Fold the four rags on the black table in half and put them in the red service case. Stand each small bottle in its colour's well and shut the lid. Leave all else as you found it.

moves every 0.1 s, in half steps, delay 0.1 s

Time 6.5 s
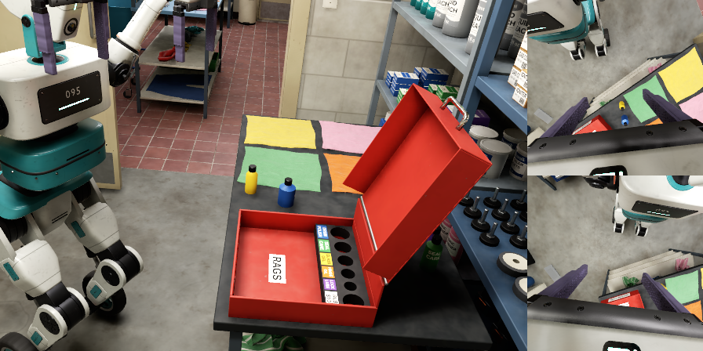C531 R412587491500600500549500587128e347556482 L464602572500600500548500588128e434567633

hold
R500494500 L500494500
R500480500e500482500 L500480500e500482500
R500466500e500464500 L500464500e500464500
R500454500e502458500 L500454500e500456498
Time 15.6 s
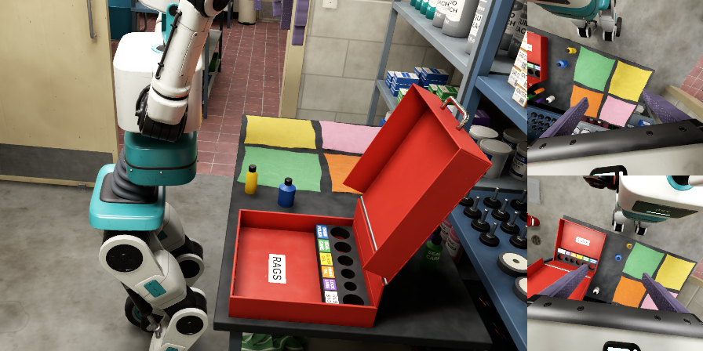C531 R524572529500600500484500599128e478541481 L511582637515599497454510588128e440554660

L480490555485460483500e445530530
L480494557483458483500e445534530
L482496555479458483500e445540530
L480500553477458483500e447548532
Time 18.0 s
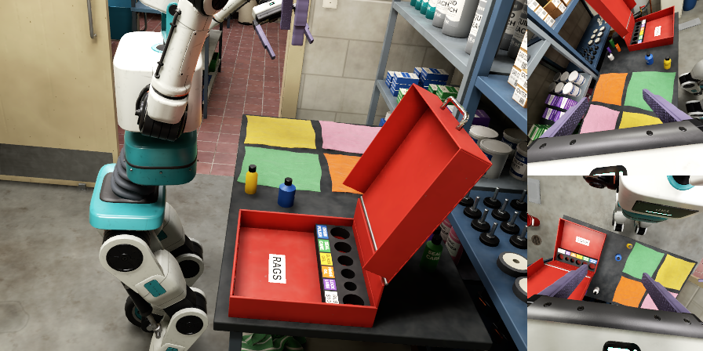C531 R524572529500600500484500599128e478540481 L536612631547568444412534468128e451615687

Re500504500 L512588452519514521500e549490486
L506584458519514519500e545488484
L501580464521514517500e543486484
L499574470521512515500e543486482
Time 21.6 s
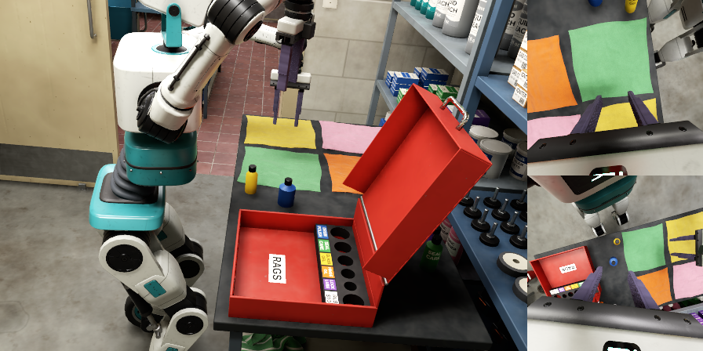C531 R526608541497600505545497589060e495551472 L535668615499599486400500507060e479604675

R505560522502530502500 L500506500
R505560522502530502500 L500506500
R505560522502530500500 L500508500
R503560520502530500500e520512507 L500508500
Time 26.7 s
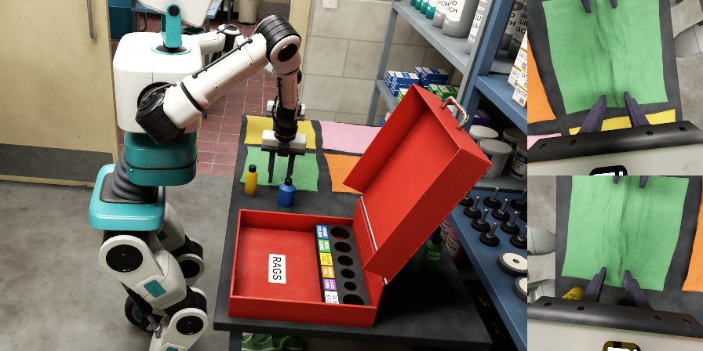C531 R531696566501599514600500494042e516570512 L534696616499599486400500507034e480616675

L500504500500500500497
R500504500500500500497
hold
hold
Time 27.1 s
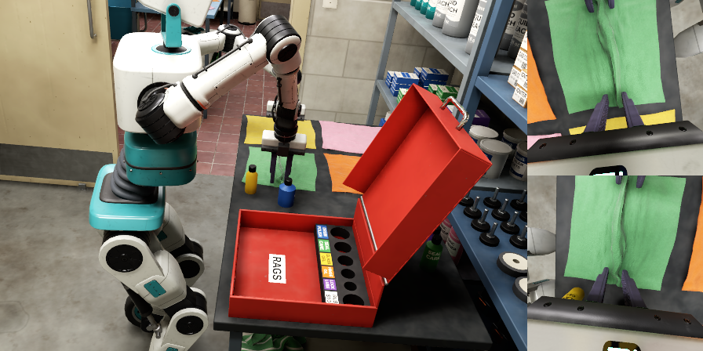C531 R531696566501599514600500494031e516570512 L534696616499599486400500507031e480616675

hold
R500504500500500500491 L500504502500500500491
hold
R500504498500500500491 L500504500500500500491
hold
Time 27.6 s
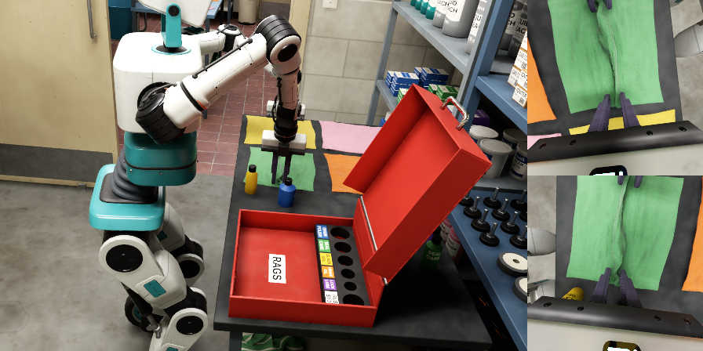C531 R531696566501599514600500494014e516570512 L534696616499599486400500507014e480616675

R500504498500500500494 L502504502500500500494
hold
R500504500500500500497 L500504502500498500497
hold
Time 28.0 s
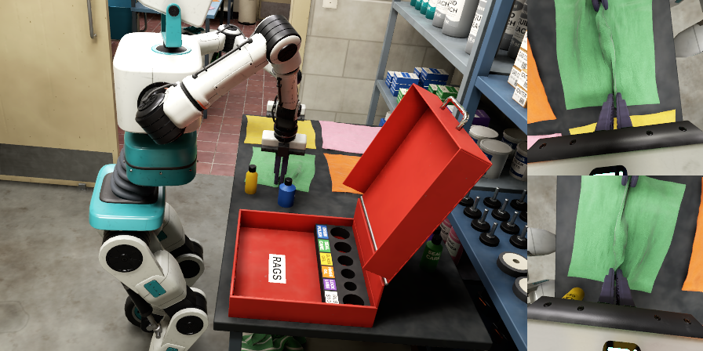C531 R531696566501599514600500494003e516570512 L534696616499599486400500507002e480616675

L500504500500500500497
hold
R500504498500500500497
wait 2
R500494500 L500496502
R500484500 L500484502
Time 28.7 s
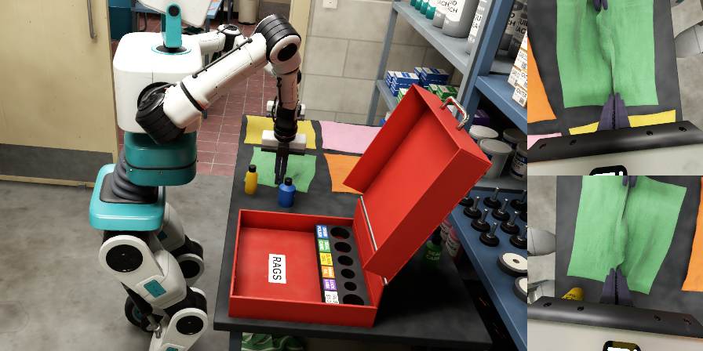C531 R531695566501599514600500494003e516570512 L534696616499599486400500506002e480616675

R500468500 L500468500
R500456498 L500454500
R500446498 L500446500
R500440500 L500440500
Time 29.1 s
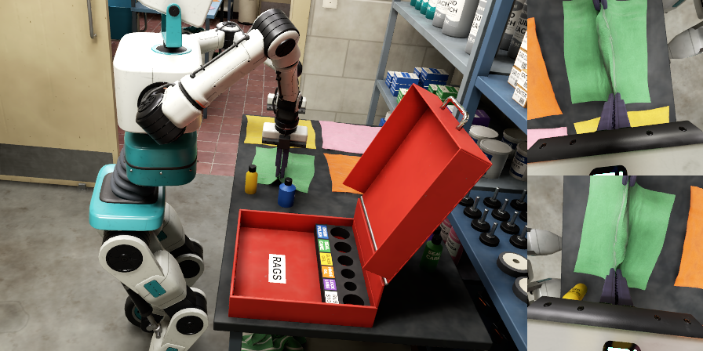C531 R531688566501599514600500494003e514567508 L534688616500599486400501506002e479614675

R500438500 L498438500e500470498
R500438500 L500438500
R500438500 L500438500
R500438500 L500438500
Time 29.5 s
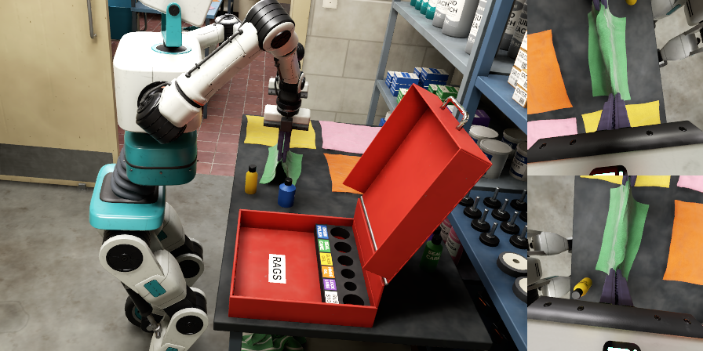C531 R531674566501599514600500494003e510560502 L534674616500599486400500506002e479608676

R500438500 L500438500
R500440500 L500438500
R500438500 L500438500
R500438502 L500440500
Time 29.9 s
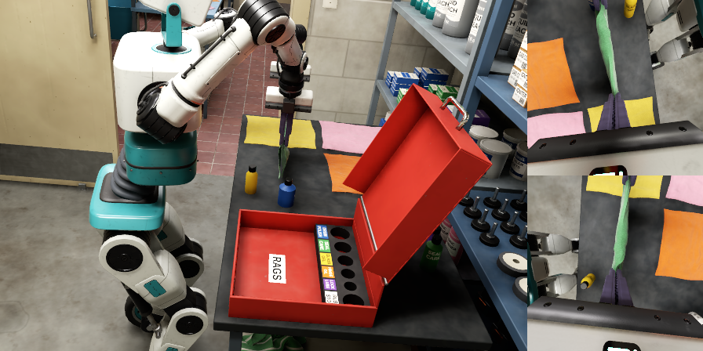C531 R531660566501599514600500494003e507556496 L534660616499599486400500506002e478603675

R500438500 L500438500
R500440500 L500440500e502470490
R500446500e480486493 L500446500e502470490
R500454500 L500452500
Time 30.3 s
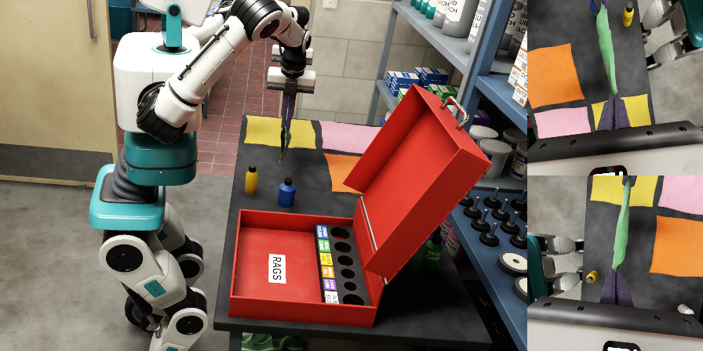C531 R531646566501599514600500494003e503553492 L534646616499599486400500506002e479597673

R500464500 L500464500
R500476500 L500476500
R500488500
hold
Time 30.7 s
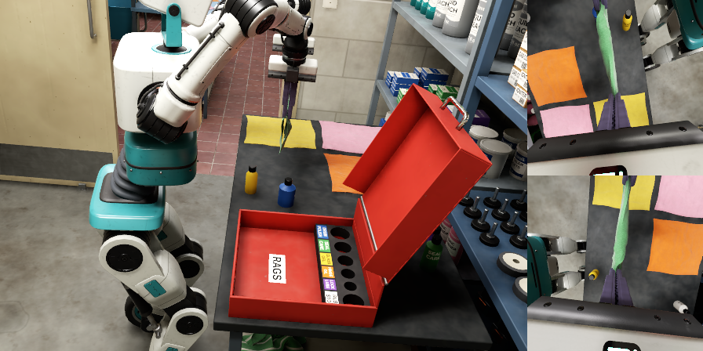C531 R531639566501599514600500494003e500551491 L534639616499599486400500506002e479593672

L500500500
hold
hold
hold
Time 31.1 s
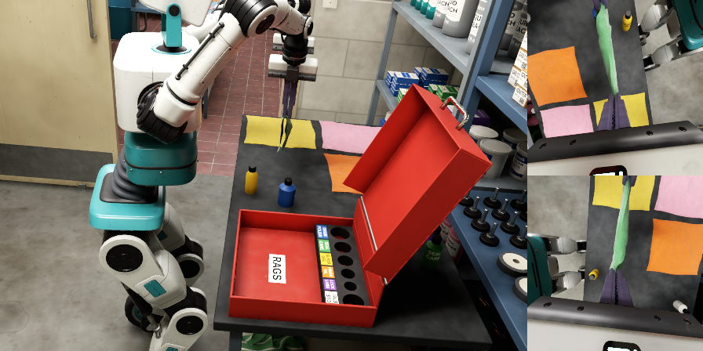C531 R531639566501599514600500494003e500551490 L534639616499599486400500506002e479593672

B500500497
B499500487
R500500500 B497500473
R500500498 L500500498 B495500459
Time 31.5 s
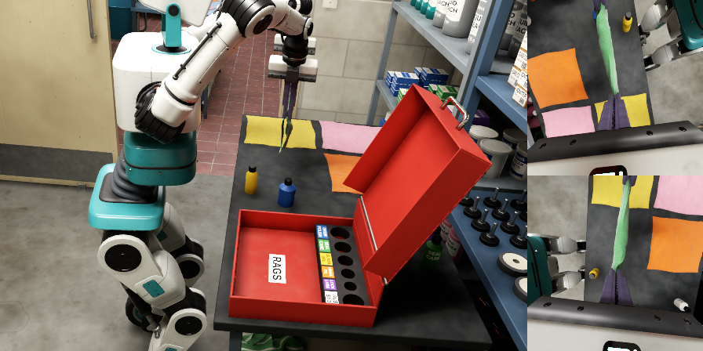C531 R531639563501599514600500491003e499551489 L536639613499599486400500509002e481593671

L500500496 B494500448
R500500498 B493500439
L502500498500502500500 B492501432
B492501429
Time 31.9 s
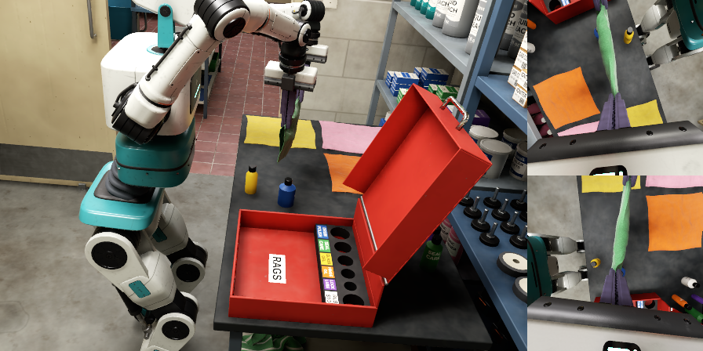C531 R529639546504599514597500474003e487551480 L542639594496599487403500526002e497593662

B492501428
B492500431
B493500436
B494500444
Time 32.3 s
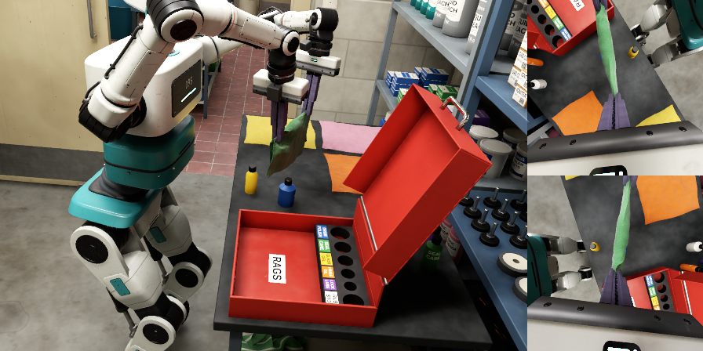C531 R522639525507599513589500454003e466551469 L546639569493599488412500547002e517593644

B495501454
L500500502 B496500467
L500500504 B498500480
hold
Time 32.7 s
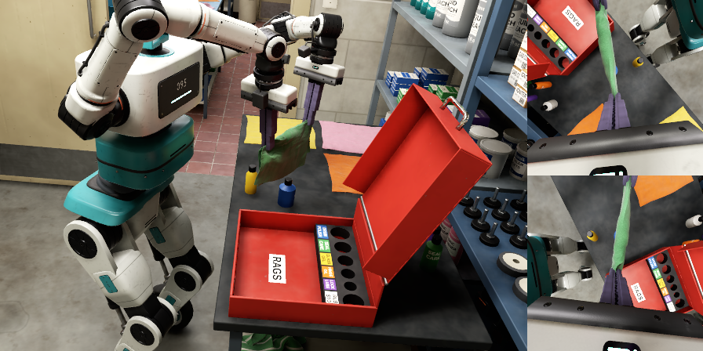C531 R516639514508599512582500443003e452551465 L545639554492599489418500558002e527593631

R502500502
hold
hold
hold
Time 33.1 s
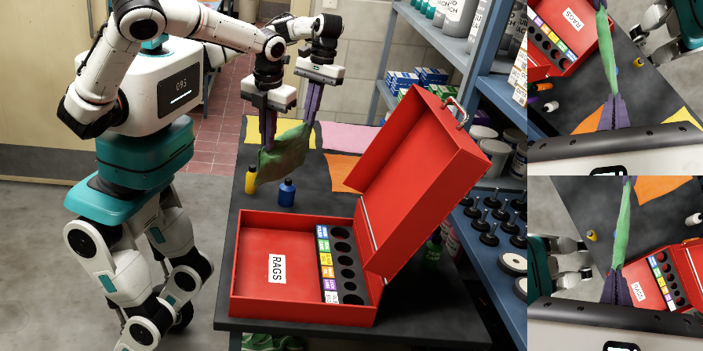C531 R516639513508599512582500442003e451551465 L545639554492599489419500558002e528593630

hold
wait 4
R500500498
R502500488500498498500 L498500492500498498500
R507502476498494496500 L497500482498494496500
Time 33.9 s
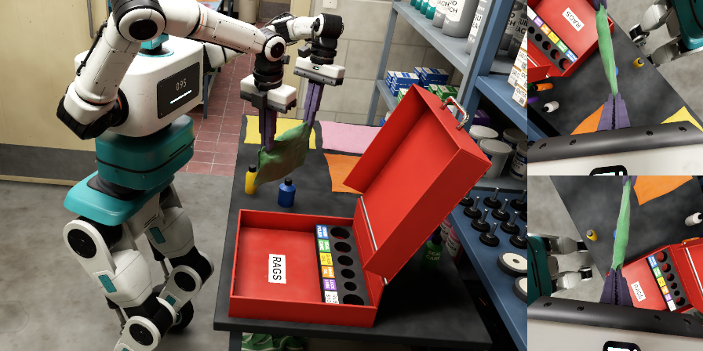C531 R516639513508599512582500443003e451551465 L545639554492599489418500558002e528593630

R512502462498490494500e500516462 L497498470498490494500
R516502449496486492500e496522450 L496498462496486492500
R519504437496482490500 L494500452496482490500
R521504431497480488500 L492500448497480488500
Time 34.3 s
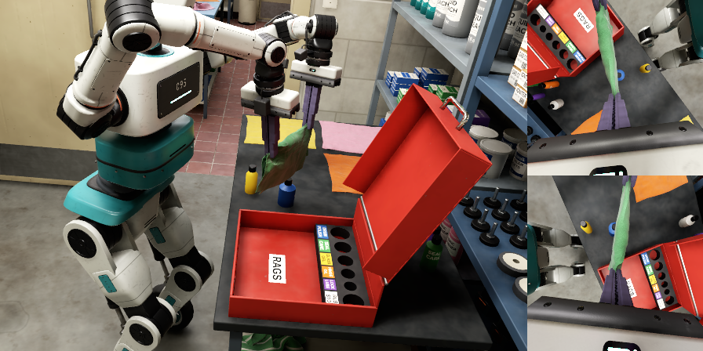C531 R519639503513599511587494450003e450554458 L544639547499599486414506550002e529592627

R523504429495480488500 L490500446495480488500
R525502429495482488500 L490500444495480488500
R525502431495482488500e486532449 L490500444495480488500
R523502429495480488500e486538445 L492500442495480488500
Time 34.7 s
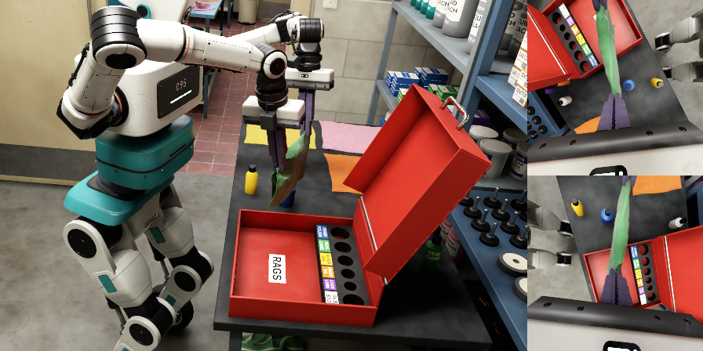C531 R525640488520597510592485464003e446559447 L542639534510598484408516536002e530589619

R525502429497480488500e484532455 L492502442497480488500
R525500433497480488500 L490502442497480488500
R525500433495480488500 L489502439495480488500
R525500433495480488500 L491502440495480488500
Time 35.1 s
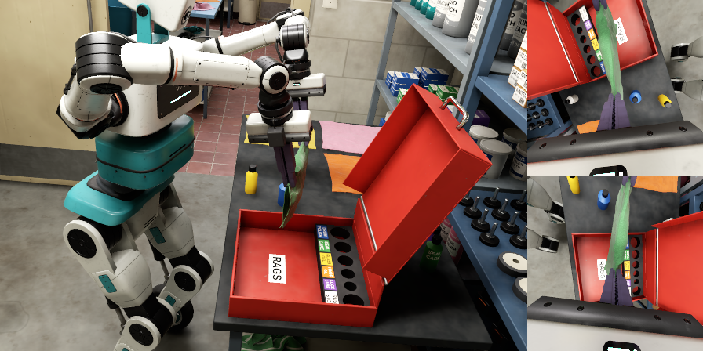C531 R530640472527595511595475480003e443566437 L540639521522596484405525521002e531585608

R525500433495480488500 L491504440495480488500
R527500435495482486500 L492506440495482488500e487480433
R529506439497486486500 L502510440497486486500
R530514443499490486500 L512516444497490486500
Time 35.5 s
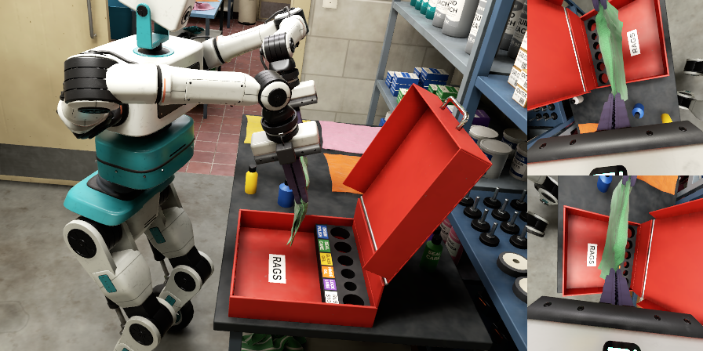C531 R536640458535593513594465495003e440573430 L538640507533593485406534506002e529581594

R534522447499494486500 L524524447499494486500
R536526449499498486500 L534526449499498486500
R532524455499500486500 L532526455499500486500
R528522461499502486500e498516492 L528522461499502486500
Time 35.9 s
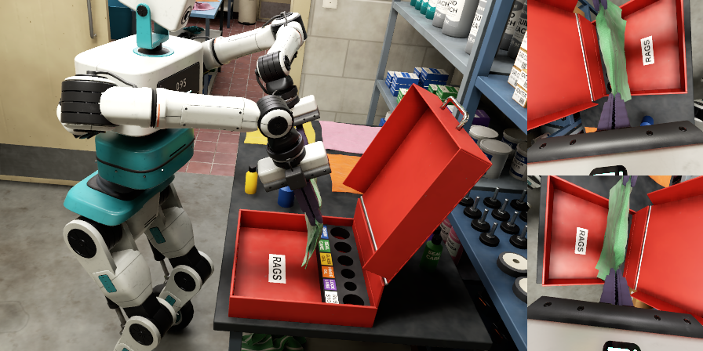C531 R543645446544589514590456498003e440580425 L544646496543589486410544502002e527582581

R521516471498502490500 L521516471498502490500
R515510481498500494500 L515510481498500494500
R508506490500500496500 L508504490
hold
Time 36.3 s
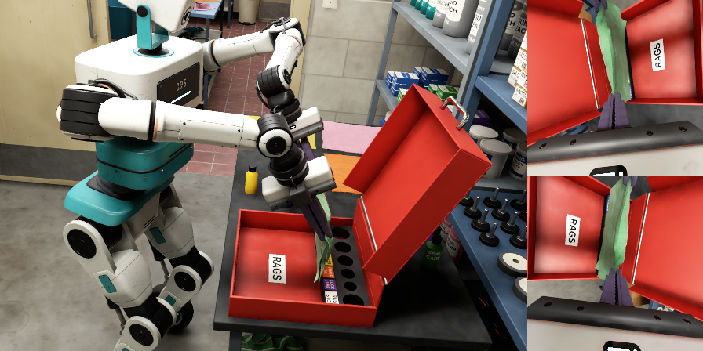C531 R547649440549586513587450499003e440583424 L548649490549586485413550502002e525584575

hold
hold
hold
hold
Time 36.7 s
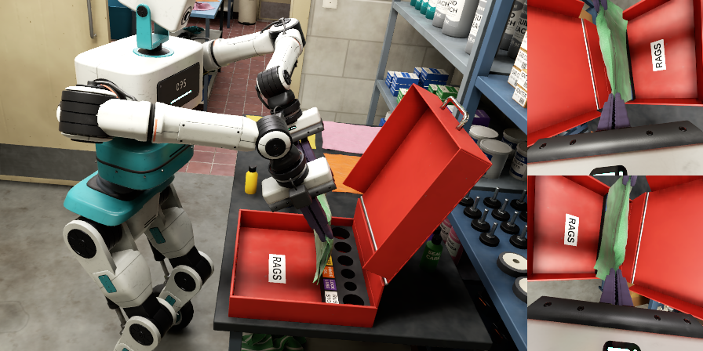C531 R547649440550586513586450498003e439583424 L549649490549586485413550502002e525584574

hold
R498504500 L498506500
R498510502e500512494 L498512502
R498518504e500518492 L496518504
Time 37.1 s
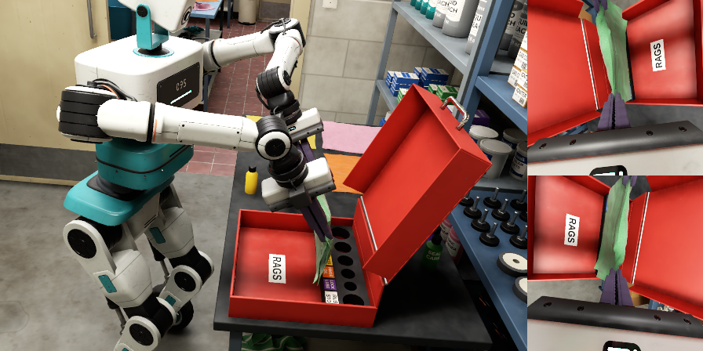C531 R547649440550586513587450498003e439583424 L548650490549586485413550502002e526584574

R496524504e498516492 L496524504
R496528504 L496528506
R494532506 L496532506
R492532506 L494534504
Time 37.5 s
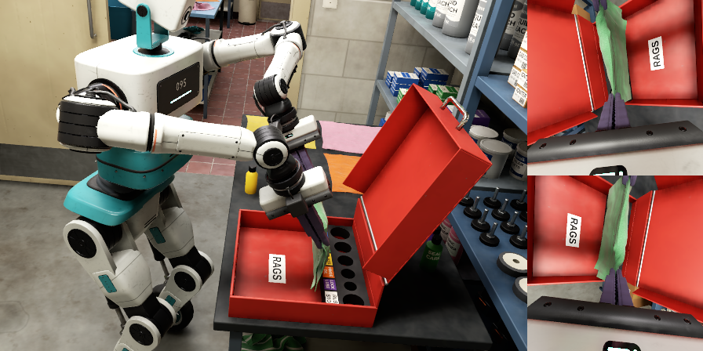C531 R546655441550586513586450498003e439587422 L547655491549586485413550502002e526586575

R492532504 L492532504
R488532502 L486530503
R484530501 L484530501
R484528501e487524487 L484528499
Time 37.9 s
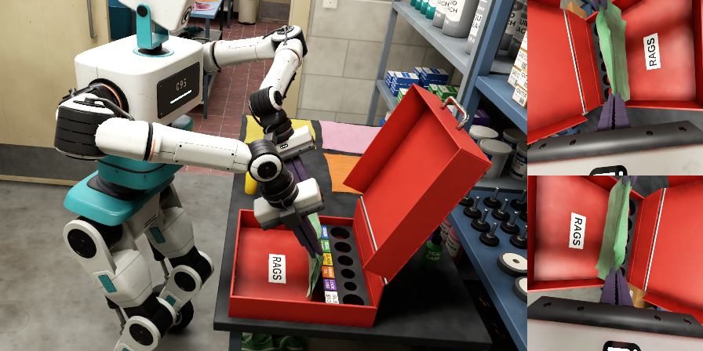C531 R544662442550586513586450498003e438589421 L545662492549586485413550502002e527589574

R482530501 L482528499
R480528499 L480528499
R478524501 L478526501
R476524501 L476524501
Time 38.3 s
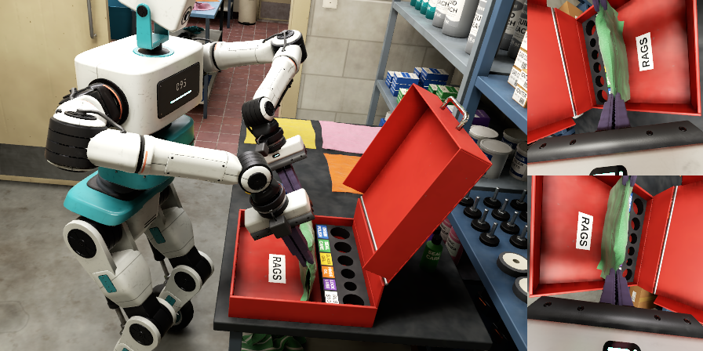C531 R540668442550586513586450498003e435593418 L541669492549586485413550502002e527592572

R474524499e478520489 L476522501
R476524501e477528487 L474524501
R476524501 L474524501
R476522501 L476524501
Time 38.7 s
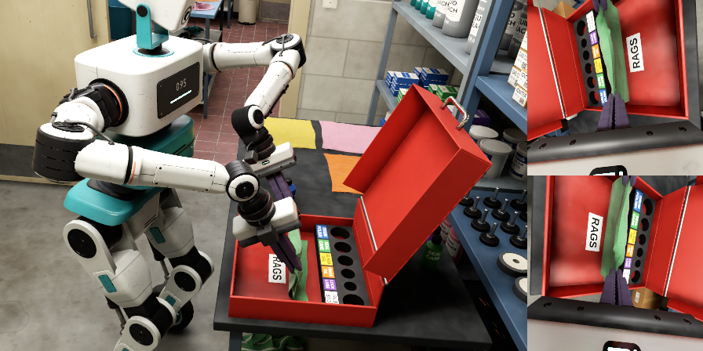C531 R534674442550586513586450498003e430597416 L535674492549586485413550502002e527594570

R474524501 L476524501
R474524501 L476524501
R476524499 L476524501
R476524499e478524493 L476524501
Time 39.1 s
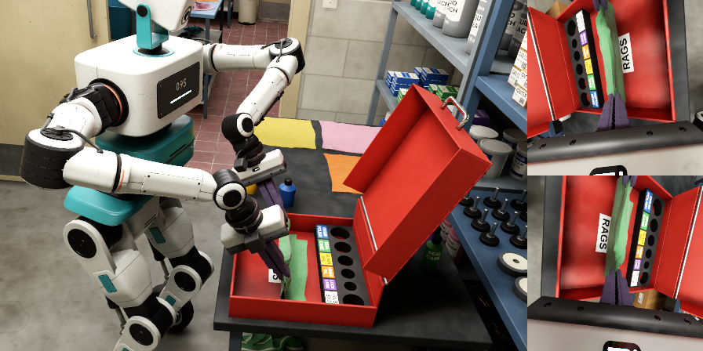C531 R529679442550586513586450498003e426600415 L530679492549586485413550502002e526596567

R476524501 L474522499e491504482
R474524501 L474522499
R474524501 L476522501
R476524501 L476524501
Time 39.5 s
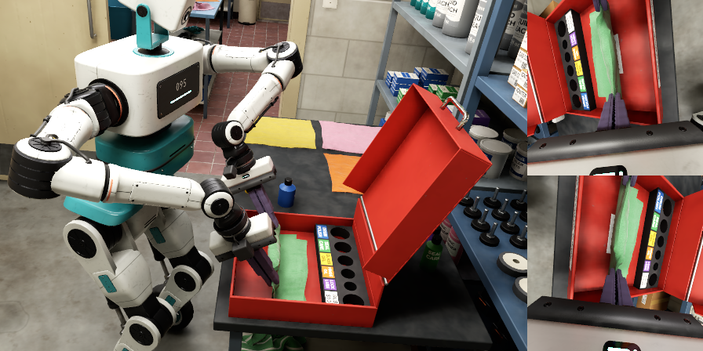C531 R523684442550586513586450498003e421604413 L524685492549586485413550502002e525598564

R476522501 L476524501
R478520499 L476522501
R482518501 L480518501
R486514501e484516497 L488512500
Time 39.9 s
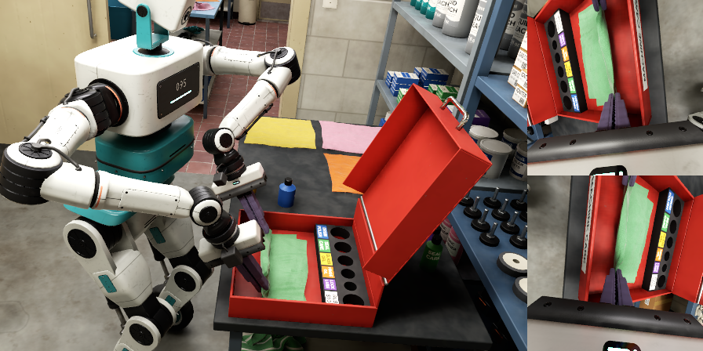C531 R518689442550586513586450498003e417606413 L519689492549586485413550502002e524600560

R490510500e486518497 L492510500
hold
L498502500
R500500500
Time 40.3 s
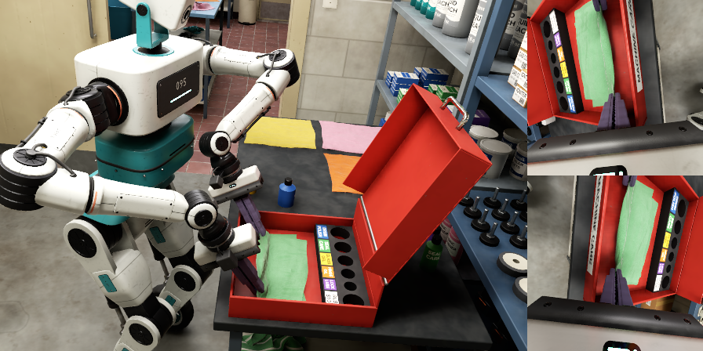C531 R516691442550586513586450498003e415609412 L517691492549586485413550502002e523602559

hold
R500500500500500500517 L500498500502500500517
hold
hold
hold
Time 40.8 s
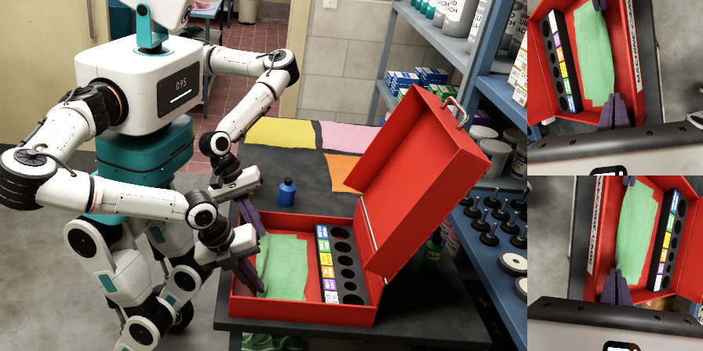C531 R516691442550586513587450498003e415609412 L517691492549586485413550502012e523602558

hold
hold
hold
hold
R494490500 L494490500
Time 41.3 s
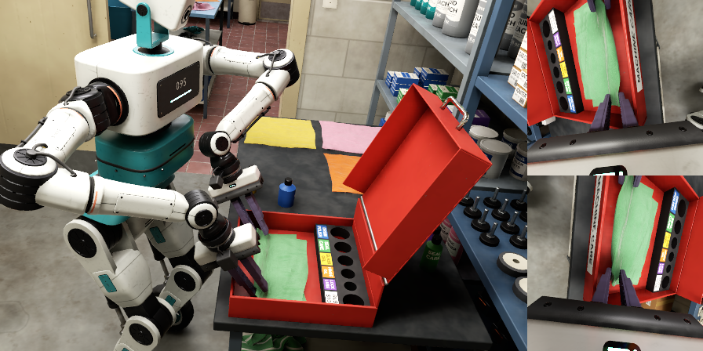C531 R516691442550586513587450498020e415609412 L517691492549586485413550502019e523602558

R486476499 L488476502
R482462503 L484462503
R484452507500500502500 L482454505500500502500
R488448511500500506500 L488448511500500504500
